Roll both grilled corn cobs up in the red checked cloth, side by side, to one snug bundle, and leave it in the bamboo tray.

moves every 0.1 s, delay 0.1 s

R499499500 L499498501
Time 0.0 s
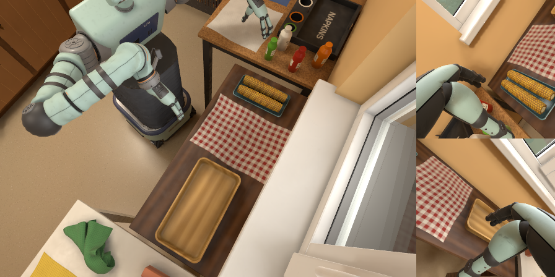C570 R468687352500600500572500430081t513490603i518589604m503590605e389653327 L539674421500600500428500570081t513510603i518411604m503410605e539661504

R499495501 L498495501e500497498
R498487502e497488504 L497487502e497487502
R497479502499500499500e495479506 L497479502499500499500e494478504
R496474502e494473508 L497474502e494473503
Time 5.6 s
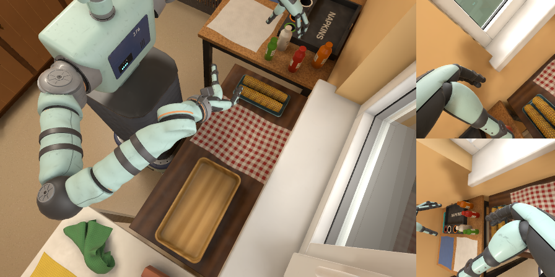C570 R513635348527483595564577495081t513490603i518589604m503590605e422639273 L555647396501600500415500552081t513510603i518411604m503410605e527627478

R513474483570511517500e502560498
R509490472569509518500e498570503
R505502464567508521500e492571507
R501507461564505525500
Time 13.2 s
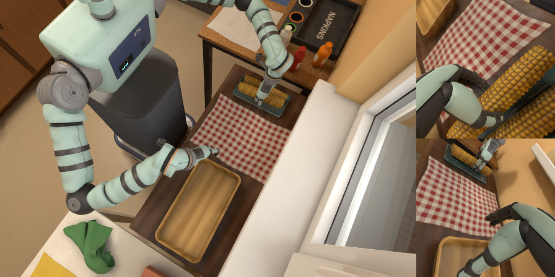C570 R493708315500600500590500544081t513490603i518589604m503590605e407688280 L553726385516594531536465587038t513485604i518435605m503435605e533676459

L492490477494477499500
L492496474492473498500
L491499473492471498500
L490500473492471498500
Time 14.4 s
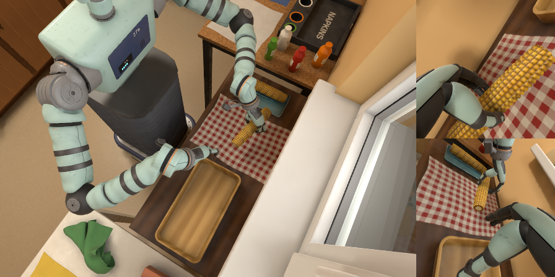C570 R492708314500600500590500544081t513490603i518589604m503590605e407688280 L541728349499600504423497564038t513486604i517435605m503435605e528688437

L492515483496486498500t500481496i500512498
L495518490498493499500
L497518495499498499500
L498513498
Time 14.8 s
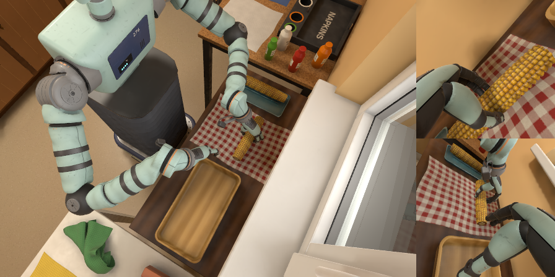C570 R492708314500600500590500544081t513490603i518589604m503590605e407688280 L539736343500600500416500554038t513486604i518435605m503435605e523694431

L499506501500500500500
L500501501
L500501501
hold
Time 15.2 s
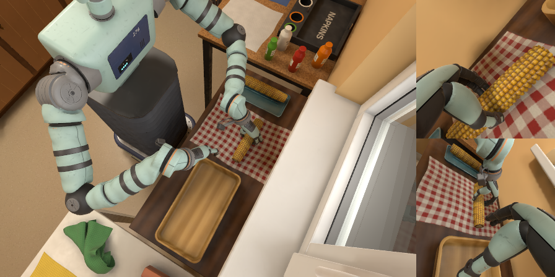C570 R492708314500600500590500544081t513490603i518589604m503590605e407688280 L539738342500600500416500554038t513486604i518435605m503435605e523694430

hold
Lt500490499i500506500m500503500
Lt500499500i500500501m500500501
Lt500501500i500499500m500499500
Lt500501500i500498500m500498500
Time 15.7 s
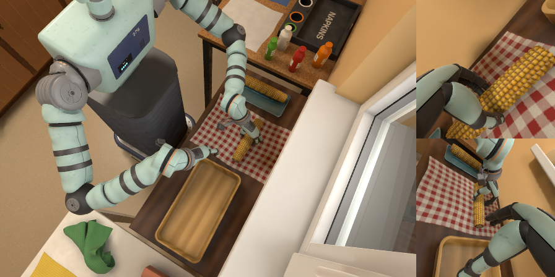C570 R492708314500600500590500544081t513490603i518589604m503590605e407688280 L539738342500600500416500554041t513487605i518434606m503434605e523694430

Lt500502499i500498499m500498499
Lt500502500i500497500m500497500
Lt500509500i500492500m500492500
Lt500513500i500488500m500488500
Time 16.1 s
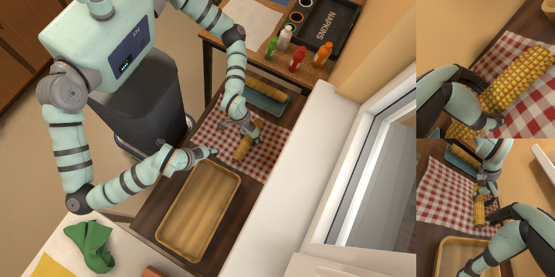C570 R492708314500600500590500544081t513490603i518589604m503590605e407688280 L539738342500600500416500554048t513490604i518430606m503430605e523695430

Lt500511500
hold
hold
L499498501
L499497501
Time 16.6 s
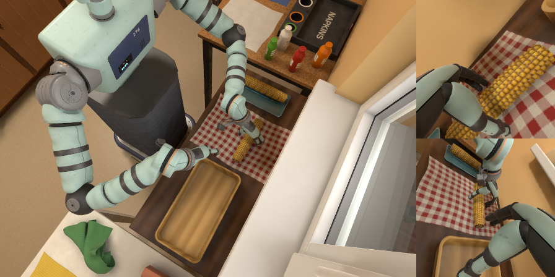C570 R492708314500600500590500544081t513490603i518589604m503590605e407688280 L539738342500600500416500554069t513501604i518420605m503420605e523695430

L499495501
L500490502
L500483503500501500500
L501479506501505500500
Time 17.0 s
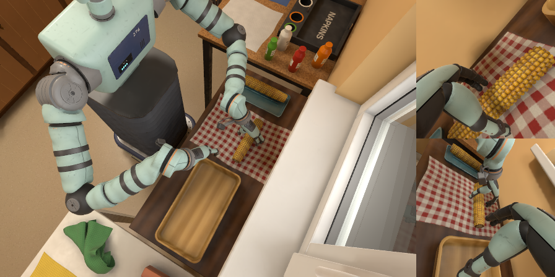C570 R492708314500600500590500544081t513490603i518589604m503590605e407688280 L539735343500600500416500554069t513501604i518420605m503420605e523693431

L504478512502510500500
L506482519502516501500
L509488526503522501500
L511492531504527501500
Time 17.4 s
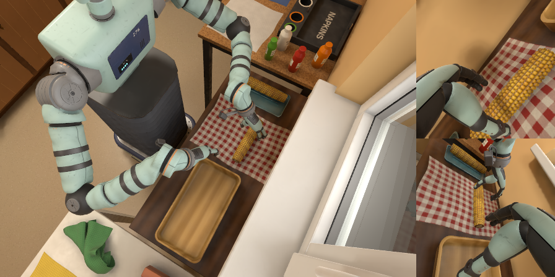C570 R492708314500600500590500544081t513490603i518589604m503590605e407688280 L541727349500600503428498569069t513501604i518420605m503420605e529688441

L512493533504529501500
L512494533504529502500
L511495533505530502500
L511495533505530501500
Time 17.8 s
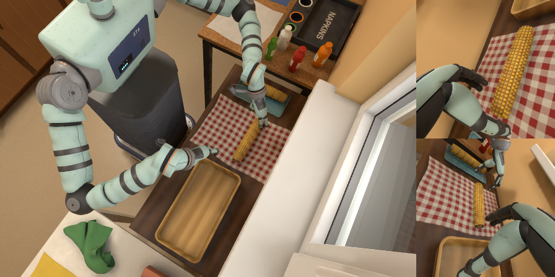C570 R492708315500600500590500544081t513490603i518589604m503590605e407688280 L546725363501600509464492593069t513501604i518420605m503420605e532680456

L512495533505529501500
L511495533505530502500
L511495534505530502500
L511495534504529501500
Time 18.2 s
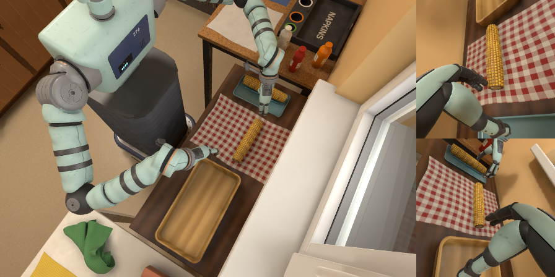C570 R492708315500600500590500544081t513490603i518589604m503590605e407688280 L552723378506599515510485598069t513501604i518420605m503420605e532674464

L511496534504527501500
L511497533504523501500
L511499531504518501500
L509500526503511501500
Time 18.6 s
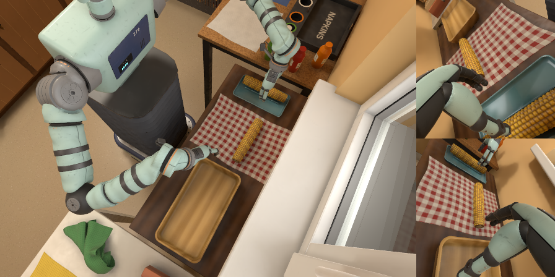C570 R493708315500600500590500544081t513490603i518589604m503590605e407688280 L557722392511598517546480587069t513501604i518420605m503420605e532671469

L505501518
L502501511501501500500
hold
hold
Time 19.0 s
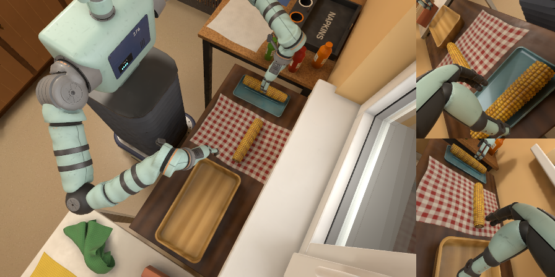C570 R493708315500600500590500544081t513490603i518589604m503590605e407688280 L560723399512598518552479583069t513501604i518420605m503420605e531671471

L499498500500500500500
hold
L500505500t500494500i500506500m500506500
L500517499500498500500t500488500i500511500m500512500
L500525499t500487500i500512500m500512500
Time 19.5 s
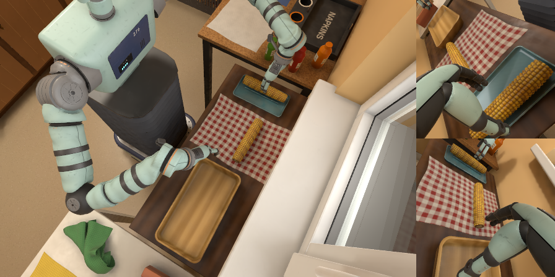C570 R492708315500600500590500544081t513490603i518589604m503590605e407688280 L560725399511598518552479583064t513499604i518423605m503423605e531673470

L500527500t500488500i500512500m500512500
L499522500t500489500i500510500m500510500
L498515501t500496500i500503500m500501500
L499508501t500496500i500502500m500499500
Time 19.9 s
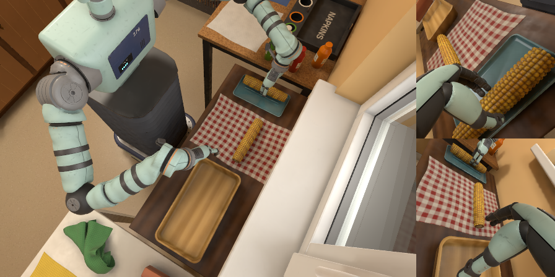C570 R493708315500600500590500544081t513490603i518589604m503590605e407688280 L560736399511598518551479584038t513487605i518436606m503436605e530678469

L499506501t501493499
Lt501489498i500506499m500503499
Lt501488498m500504499
Lt501487498i499507499m500505500
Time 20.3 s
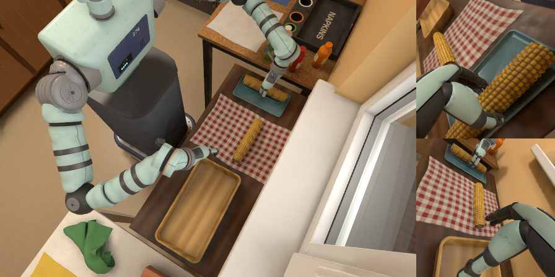C570 R492708315500600500590500544081t513490603i518589604m503590605e407688280 L560738399511598518550479584040t513488604i518436605m503435605e529679469

Lt501485498i499508499
Lt501484498i499509499
L499492501t501483498m501505499
L499478501t501482497i500510498
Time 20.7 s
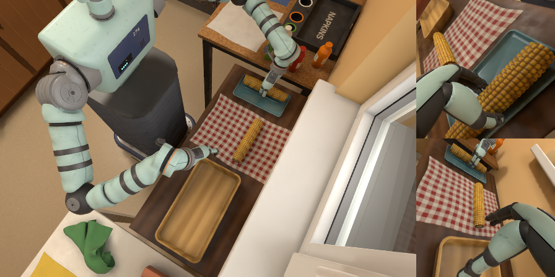C570 R492708315500600500590500544081t513490603i518589604m503590605e407688280 L560737399511598518551479584039t513487604i517435606m503435606e529679469

L498469498500497500500
L495470494499493499500t501482496i500513497m500507498
L490476488498488499500t502481496
L486484481497482500500
